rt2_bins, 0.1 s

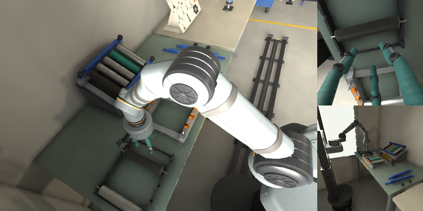R 580 121 113, 0 -1 -100, 87 50 -1, 64. Base. Camera 329 341 799, 35 -49 -80, -88 -47 -10

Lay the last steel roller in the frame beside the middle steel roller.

0 128 147 127 128 128 128 127 128 128 128
